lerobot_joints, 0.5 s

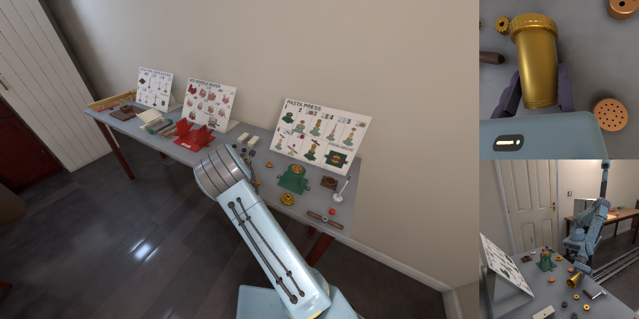R joints -54 53 -35 104 -140 17 -2, 658 230 29, 79 -12 -60, -15 -99 0, 48. Torso joints 495. Base. Camera 24 195 641, 75 9 -65, 12 -99 0
{"j1.pos": -53.8, "j2.pos": 52.5, "j3.pos": -35.4, "j4.pos": 104.5, "j5.pos": -140.4, "j6.pos": 16.8, "j7.pos": -1.9, "grip.pos": 67, "t1.pos": 495.1, "forward.pos": 0.0, "left.pos": 0.0, "turn_left.pos": 0.0}

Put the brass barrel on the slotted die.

{"j1.pos": -55.5, "j2.pos": 44.8, "j3.pos": -41.8, "j4.pos": 105.2, "j5.pos": -137.1, "j6.pos": 8.4, "j7.pos": -6.1, "grip.pos": 53, "t1.pos": 495.1, "forward.pos": -0.1, "left.pos": 0.0, "turn_left.pos": 0.0}
